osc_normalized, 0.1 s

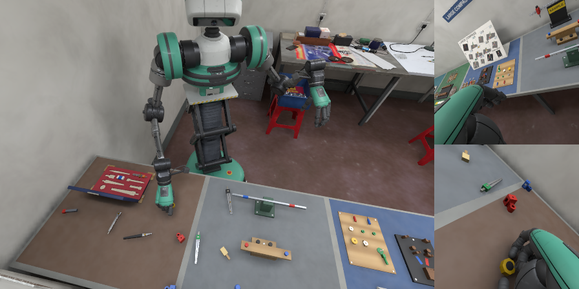R 490 -338 775, 2 4 -100, 97 -24 1, 20, tips 17 23 106, 17 71 107, 7 43 75, -10 40 66, -21 39 59. L 396 358 1086, 1 0 -100, -100 0 -1, 96, tips 15 12 123, 21 -106 124, 4 -106 125, -13 -107 122, -28 -104 102. Base. Camera 922 -274 1659, -63 22 -74, 30 95 2

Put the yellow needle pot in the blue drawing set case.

[0.000, -0.001, 0.014, 0.000, 0.000, 0.000, 0.58, 0.000, 0.000, 0.000, 0.000, 0.000, 0.000, 0.000, 0.000, 0.000, 0.000, 0.000, 0.000, 0.000, 0.000, 0.000, 0.000, 0.000, 0.000, 0.000, 0.000, 0.000, -1.00, 0.000, 0.000, 0.000, 0.000, 0.000, 0.000, 0.000, 0.000, 0.000, 0.000, 0.000, 0.000, 0.000, 0.000, 0.000, 0.000, 0.000, 0.000]
